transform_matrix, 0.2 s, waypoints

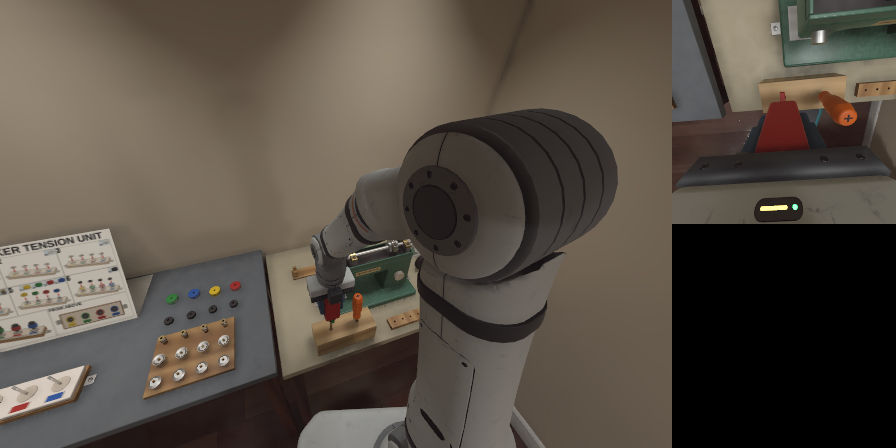R 382 145 192, 1 1 -100, 28 -96 0, 42. Base. Camera 10 147 767, 79 -3 -62, -4 -100 0
matrix: 0.960 0.282 0.006 0.382 0.282 -0.960 0.005 0.145 0.007 -0.003 -1.000 0.192; gripper: 0.042
base: 0.000 0.000 0.000

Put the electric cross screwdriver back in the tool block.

matrix: 0.959 0.282 0.007 0.382 0.282 -0.959 0.004 0.146 0.008 -0.002 -1.000 0.166; gripper: 0.030
